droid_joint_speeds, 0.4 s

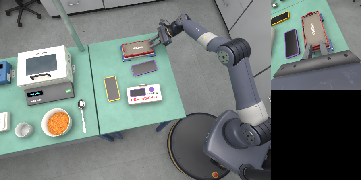R joints 29 67 44 -127 -65 -96, 728 -182 52, 52 54 -66, 72 -70 0, 27. Torso joints 519. Base. Camera 454 383 977, 19 -27 -94, -83 -56 -1

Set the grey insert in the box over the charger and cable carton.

[0.00, 0.00, 0.00, 0.00, 0.00, 0.00, 0.62, 0.000, 0.000, 0.000, 0.000]
